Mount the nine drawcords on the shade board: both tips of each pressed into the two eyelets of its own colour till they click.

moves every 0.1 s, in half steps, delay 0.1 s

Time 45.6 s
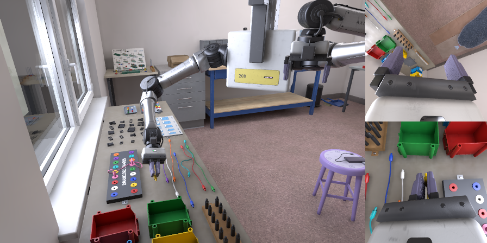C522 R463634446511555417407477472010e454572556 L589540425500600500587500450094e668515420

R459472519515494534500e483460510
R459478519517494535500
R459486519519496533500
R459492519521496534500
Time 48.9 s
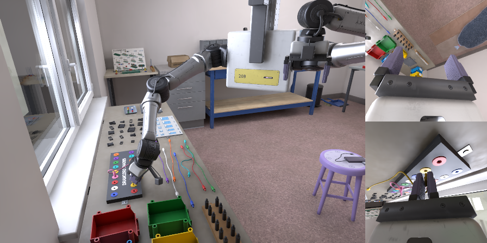C522 R442646452459589520455500411010e467564513 L589540425500600500587500450094e668515420

R502516500
R502516500
R504516501
R505520503
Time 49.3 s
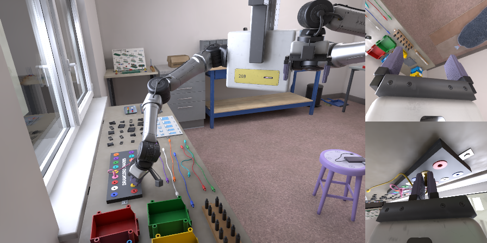C522 R442648452459589520455499411010e468565513 L589540425500600500587500450094e668515420

R507522504
R507526506
hold
hold
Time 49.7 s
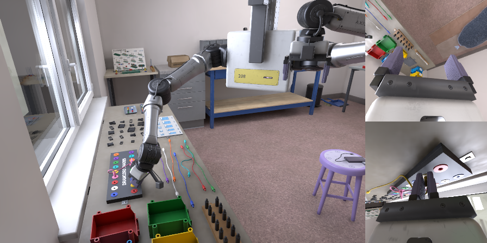C522 R442650452458588521455499411010e469567512 L589540425500600500587500450094e668515420

R507522504
hold
R503512503
R500500500499498496516
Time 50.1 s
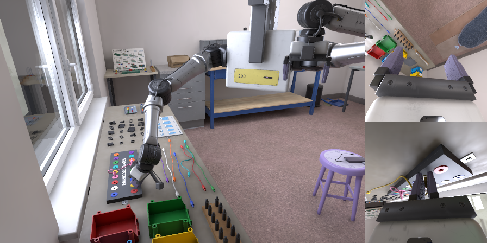C522 R442650452457588521454499411010e470567512 L589540425500600500587500450094e668515420

R500496500
hold
hold
hold
